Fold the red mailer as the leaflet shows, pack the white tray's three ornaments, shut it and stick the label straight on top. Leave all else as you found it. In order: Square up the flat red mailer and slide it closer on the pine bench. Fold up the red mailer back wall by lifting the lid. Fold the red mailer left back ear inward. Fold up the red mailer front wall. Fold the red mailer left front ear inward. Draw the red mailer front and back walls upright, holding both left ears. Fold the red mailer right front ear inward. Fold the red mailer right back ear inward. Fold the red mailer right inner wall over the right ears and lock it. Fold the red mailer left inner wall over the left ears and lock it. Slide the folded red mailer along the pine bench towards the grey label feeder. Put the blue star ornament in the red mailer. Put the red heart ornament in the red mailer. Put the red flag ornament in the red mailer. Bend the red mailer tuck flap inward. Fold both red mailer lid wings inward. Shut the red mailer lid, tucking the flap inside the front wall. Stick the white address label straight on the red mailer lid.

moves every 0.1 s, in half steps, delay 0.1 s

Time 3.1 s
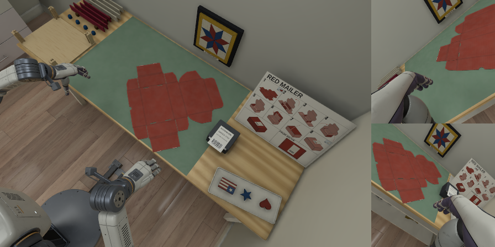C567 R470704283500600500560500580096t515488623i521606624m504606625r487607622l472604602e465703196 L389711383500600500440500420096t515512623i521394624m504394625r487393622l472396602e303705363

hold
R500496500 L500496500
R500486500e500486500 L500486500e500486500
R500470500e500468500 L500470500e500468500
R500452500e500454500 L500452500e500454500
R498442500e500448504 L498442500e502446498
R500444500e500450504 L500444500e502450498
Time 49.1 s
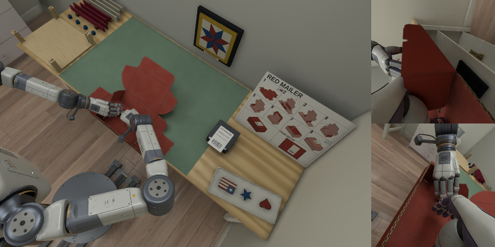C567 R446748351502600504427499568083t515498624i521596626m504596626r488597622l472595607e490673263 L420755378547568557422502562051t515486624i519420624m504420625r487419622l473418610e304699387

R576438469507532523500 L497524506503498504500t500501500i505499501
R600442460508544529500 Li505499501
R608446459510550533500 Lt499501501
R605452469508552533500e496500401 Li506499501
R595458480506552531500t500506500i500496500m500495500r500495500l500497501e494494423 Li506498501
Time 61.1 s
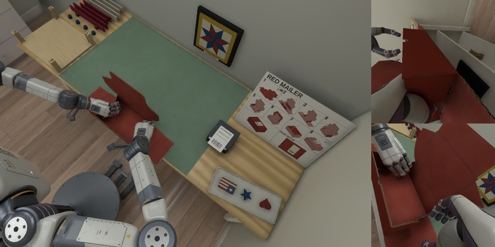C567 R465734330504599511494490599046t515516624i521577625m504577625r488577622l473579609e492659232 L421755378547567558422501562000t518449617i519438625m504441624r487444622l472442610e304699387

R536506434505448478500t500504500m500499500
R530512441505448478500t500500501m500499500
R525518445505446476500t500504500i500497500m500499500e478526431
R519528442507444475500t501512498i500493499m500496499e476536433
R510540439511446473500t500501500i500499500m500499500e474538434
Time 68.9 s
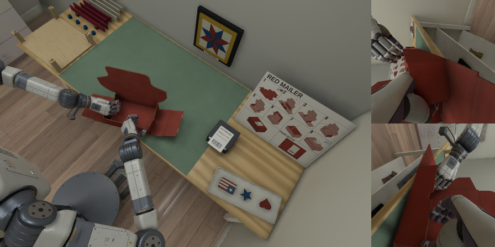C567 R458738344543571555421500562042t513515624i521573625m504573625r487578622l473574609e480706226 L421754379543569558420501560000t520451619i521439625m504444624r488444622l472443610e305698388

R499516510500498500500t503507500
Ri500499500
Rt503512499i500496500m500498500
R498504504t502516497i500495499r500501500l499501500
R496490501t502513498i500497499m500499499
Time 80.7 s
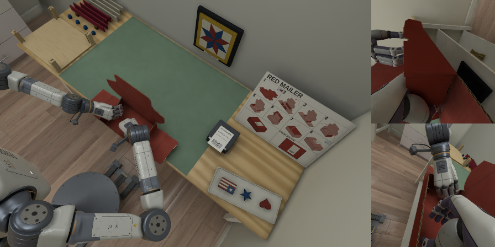C567 R446741336498600498439500580041t518519625i521575625m504575625r487576621l472577610e485700242 L425755374545568559420501560000t518454620i520442625m504444624r488446621l473443609e309703386

R529464479510534513500t497498500
R534476472514548520500
R535486464516554520500
R535494458516556520500
R536502452514556518500
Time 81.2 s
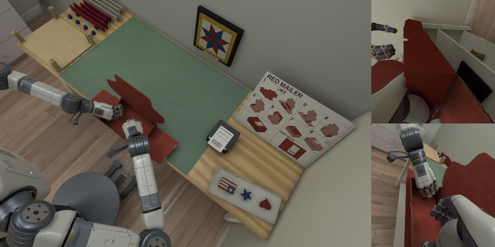C567 R451732331490599510465487593050t515514625i521579625m504580625r487580621l472582609e485694225 L425755374545568559420501560000t518454620i520442625m504444624r488446621l473443609e309703386

R535510444514558516500
R532516437514556514500
R521516444513546512500
R512510469
R505506493
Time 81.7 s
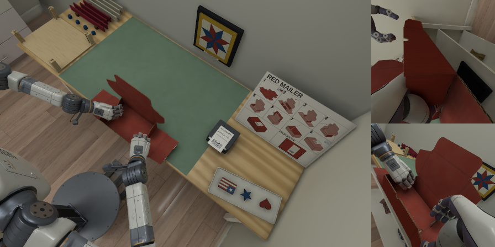C567 R458733317487595528510473596050t515514625i521579625m504580625r487580621l472582609e480679202 L425755374545568559420501560000t518454620i520442625m504444624r488446621l473443609e309703386

hold
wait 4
R503504504
hold
R503504504
hold
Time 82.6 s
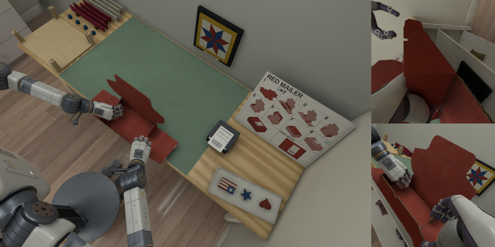C567 R459734316487595529514472595050t515514625i521579625m504580625r487580621l472582609e480677200 L425755374545568559420501560000t518454620i520442625m504444624r488446621l473443609e309703386

hold
R507526509484514496500t500492500i500508501m500508500r500508500l501506500
R510550513467528492500
R514566516457536489500t500493499e506600567
R516568514455536490500l500503499
R519568508458534495500
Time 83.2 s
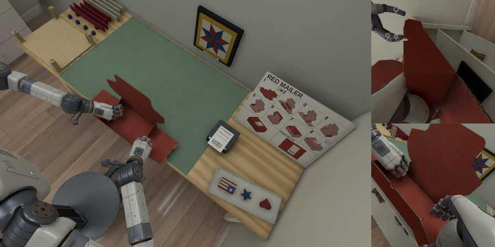C567 R460741317493599515526487596065t515507625i521587626m504587625r487587621l473588609e480689207 L425755374544568559420501560000t518454620i520442625m504444624r488446621l473443609e309703386

R517566506462530499500i500500499
R516554504476520501500
R511540507
R516524516
R521512527
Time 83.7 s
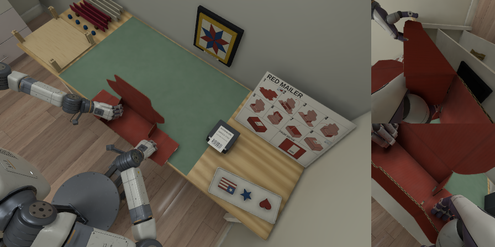C567 R463754317496600492545509589066t515506624i521587625m504587625r487588621l473590609e480702219 L425755374545568559420501560000t518454620i520442625m504444624r488446621l473443609e309703386

R526506535
R529506540m500503500
R529506540498500502500
R526502533500498500500t500506500i500496500m500497500r500495500l500494501
R515486522515492496500t501510500i500495500m500497500r500492500l500492501
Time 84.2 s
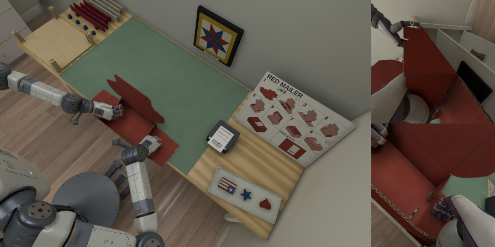C567 R468755323496600492545509589065t515506624i521586625m504586625r487588621l473590609e480705225 L425755374544568559420501560000t518454620i520442625m504444624r488446621l473443609e309703386

R505468511532484490500
R496454503544478485500t500509500i500495500m500497500r500498500l499499500
R492452501548472486500t500508500i500494500m500496500r500495500l499495500
R489462505545464492500t500508499i500494500m500495500r500495500
R489474511539456497500t500497500i500501500m500498500r500499500l500500499
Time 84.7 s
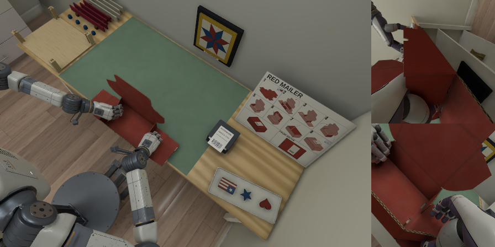C567 R470747326504599516533484593047t515518624i521579625m504581625r487580621l472582610e479700215 L425755374544568559420501560000t518454620i520442625m504444624r488446621l473443609e309703386

R490486519530450500500t500493500r500502500l500503500
R489492527522448501500t500492501
R482498546508452499500t500495500l500501500
R472502565492456497500t500497500e529504578
R455506571476464499500t500499500e524526600
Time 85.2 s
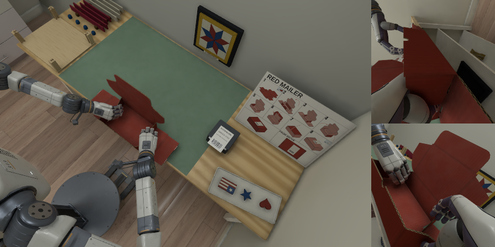C567 R466743331494592538496462592052t515512624i521579625m504579625r487579621l472582609e482690212 L425755374544568559420501560000t518454620i520442625m504444624r488446621l473443609e309703386

R446508560464472500500e517530603
R438510543462480501500t501502500e510524598
R434512528466484500500t501503500
R431512507478488501500t501504500
R438504494490490499500t501505500
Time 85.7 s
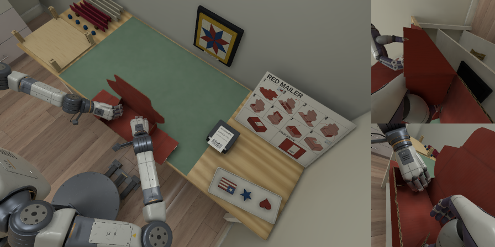C567 R453744342489599512475485596054t514510624i521579625m504579625r487579621l472582609e486695235 L425755374544568559420501560000t518454620i520442625m504444624r488446621l473443609e309703386

R466470498499492496500
R497438512503492490500t501506500i500495500m500496500r500495500l500495500
R519436512504490486500t501505500
R525460497506484485500t500505500m500496500r500495500l500495500
R544480467508474481500t500503500i500499500m499500500
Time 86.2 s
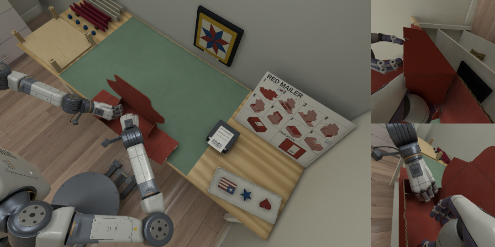C567 R446736342494599509466489594044t515517624i521576625m504576625r487576621l472578609e487694239 L425755374544568559420501560000t518454620i520442625m504444624r488446621l473443609e309703386

R564484441513462475500t501511498i500495499m500498499
R580488421516456470500t500503500i500499500m500499500
R581496415518456468500t501510499i500494500m500496500
R578508409518458466500t499495501i500501501m500499501
R570518404520462466500
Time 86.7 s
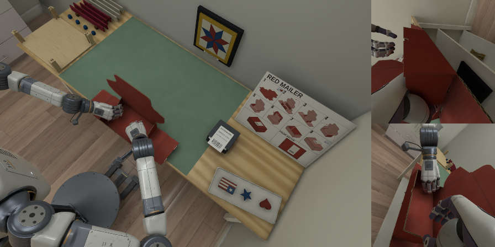C567 R460732328510597521439490579033t516525624i521572625m504574625r487574621l472576609e487684221 L425755374544568559420501560000t518454620i520442625m504444624r488446621l473443609e309703386

R563528401520468466500
R554536404520474470500
R536528436513482479500
R517516474
hold
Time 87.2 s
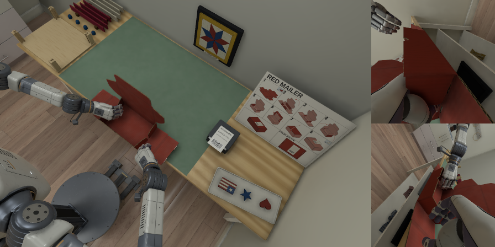C567 R474737307526588540421496561037t515521624i521573625m504573625r487574621l472576609e480669199 L425755374544568559420501560000t518454620i520442625m504444624r488446621l473443609e309703386

R503504506500500500500
hold
hold
hold
hold
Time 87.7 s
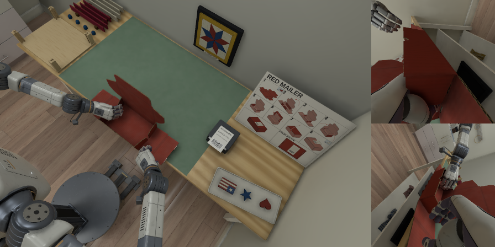C567 R475737306527587541420496560037t515521624i521573625m504573625r487574621l472576609e479668198 L425755374544568559420501560000t518454620i520442625m504444624r488446621l473443609e309703386

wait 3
Re498506500
hold
Re496512498 Le493524489
R501502504
hold
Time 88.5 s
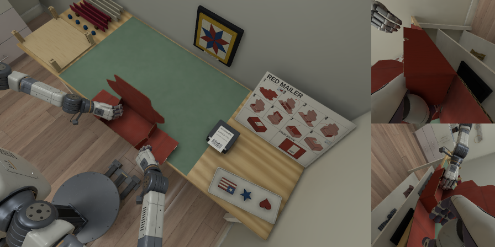C567 R475737306527587541420496560037t515521624i521573625m504573625r487574621l472576609e479669198 L425755374544568559420501560000t518454620i520442625m504444624r488446621l473443609e309703386

Re496514498 Le494520487
hold
Re494522497
Re493526495
Re491530493
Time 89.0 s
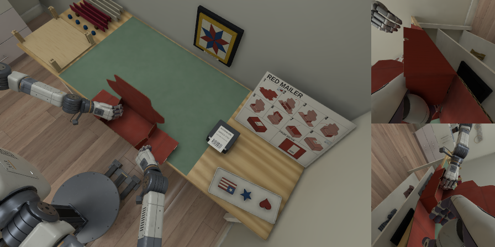C567 R474737306527587541420496560037t515521624i521573625m504573625r487574621l472576609e478672197 L425755374544568559420501560000t518454620i520442625m504444624r488446621l473443609e309703386

Re489536493
Re485550492
Re481562494
Re476572497
Re470582498
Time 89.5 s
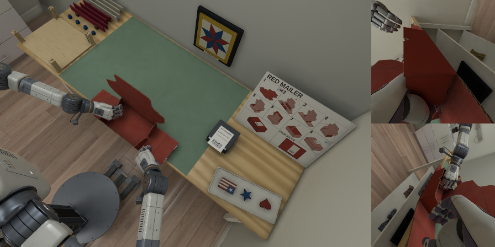C567 R474737306527587541420496560037t515521624i521573625m504573625r487574621l472576609e475682195 L425755374544568559420501560000t518454620i520442625m504444624r488446621l473443609e309703386

R500510496502498500500e459588493
R501532472508498499500e429592469
R502552448515498496500e408576448
R504566438517500494500
R504572448515498494500
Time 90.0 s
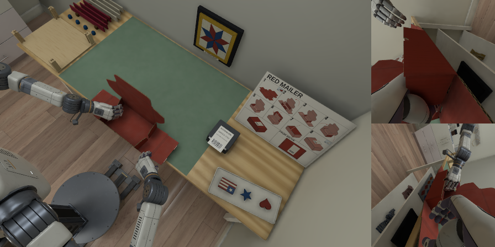C567 R474743300527584547419493559037t515521624i521573625m504573625r487574621l472576609e462702190 L425755374544568559420501560000t518454620i520442625m504444624r488446621l473443609e309703386

R506586465511496491500
R509602479510494487500
R509612489508492487500
R509610495503492488500
R511592505501496492500
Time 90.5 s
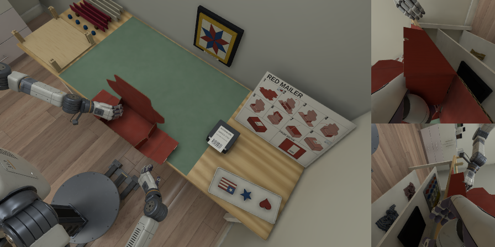C567 R476764292532577556416495555037t515521624i521573625m504573625r487574621l472576609e445713185 L425755374544568559420501560000t518454620i520442625m504444624r488446621l473443609e309703386

R516570516
R526544531500500500500
R535522543502500502500
R531506540
R517502524500500502500
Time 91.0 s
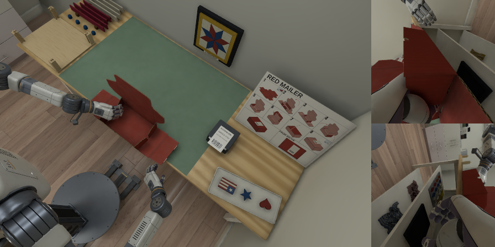C567 R481776298533575557416496554037t515521624i521573625m504573625r487574621l472576609e445722192 L425755374544568559420501560000t518454620i520442625m504444624r488446621l473443609e309703386

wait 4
R502502502
hold
hold
R501500504
R506494513
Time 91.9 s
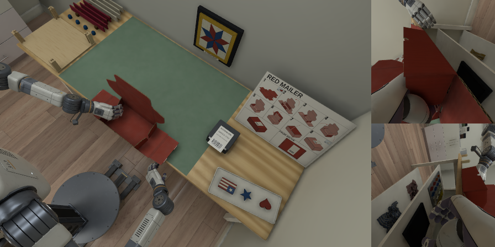C567 R482776299532575557416496553037t515521624i521573625m504573625r487574621l472576609e446723195 L425755374544568559420501560000t518454620i520442625m504444624r488446621l473443609e309703386

R513482522502500500500
R511458526502500502500
R505434523503500504500
R499418524503500506500
R497414528505500509500
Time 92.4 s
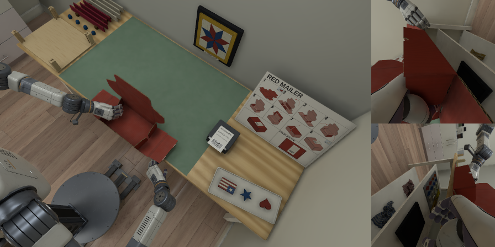C567 R483767303531575559416493553037t515521624i521573625m504573625r487574621l472576609e450721196 L425755374544568559420501560000t518454620i520442625m504444624r488446621l473443609e309703386

R493414537507500509500e530480506
R488416545507502509500
R481418552507504509500
R477430552507506507500 L495532509
R485454536505504505500
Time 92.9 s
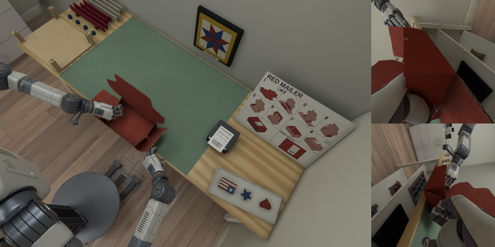C567 R480746312527574562417485554037t515521624i521573625m504573625r487574621l472576609e456717197 L425755374544568559420501560000t518454620i520442625m504444624r488446621l473443609e309703386

R494480519
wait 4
Rm500501500
R503504504
R503504506
hold
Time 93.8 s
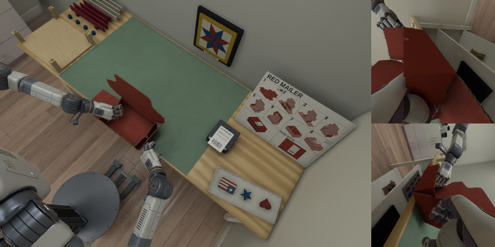C567 R478742315527573563418483555037t515521624i521573625m504573625r487574621l472576609e458717199 L425755374544568559420501560000t518454620i520442625m504444624r488446621l473443609e309703386

hold
hold
R488476529503506504500
R475448553507510507500
R465434570506508503500
R465444570500504496500
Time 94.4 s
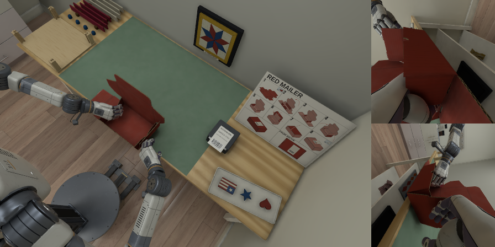C567 R476738319527572564420480557037t515521624i521573625m504573625r487574621l472576609e459717201 L425755374544568559420501560000t518454620i520442625m504444624r488446621l473443609e309703386

R464466566495500489500
R464486562492500485500
R464502560488500482500
R469510557486500482500
R476524549488500484500
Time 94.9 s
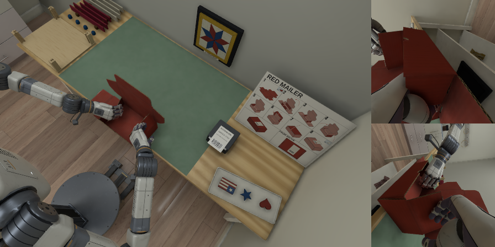C567 R468730333535571561420489559037t515521624i521572625m504573625r487574621l472576609e466719215 L425755374544568559420501560000t518454620i520442625m504444624r488446621l473443609e309703386

R485538540490500487500i500504500
R496556532495500491500i500505501
R503562527i500506501
R506552517500500498500i501507501
hold
